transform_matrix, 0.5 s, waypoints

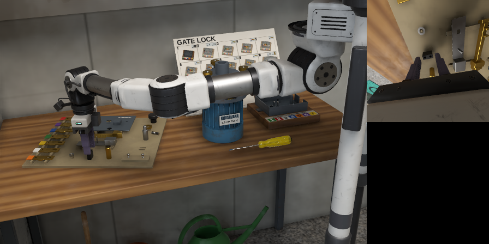R 872 153 48, 1 0 -100, 40 -92 1, 36. Base. Camera 10 1050 663, 46 -79 -41, -88 -48 -5
matrix: 0.917 0.400 0.007 0.872 0.400 -0.917 -0.004 0.153 0.005 0.006 -1.000 0.048; gripper: 0.036
base: 0.000 0.000 0.000

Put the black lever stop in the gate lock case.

matrix: 0.917 0.399 0.003 0.872 0.399 -0.917 0.004 0.153 0.005 -0.003 -1.000 0.038; gripper: 0.000
